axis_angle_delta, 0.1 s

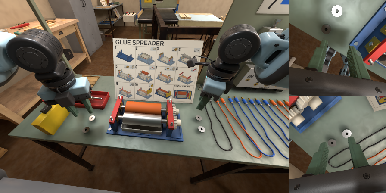R 483 -179 131, 1 0 -100, 91 -41 1, 37. L 402 246 130, 0 0 -100, 36 -93 0, 37. Base. Head 6 46. Camera 206 8 427, 69 7 -72, 10 -100 0

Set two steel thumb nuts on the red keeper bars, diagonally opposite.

right position: 0.8 -2.8 -2.2; rotation: -0.02 0.00 1.00 23.5
left position: -1.3 2.5 -2.5; rotation: 0.06 0.07 1.00 8.0
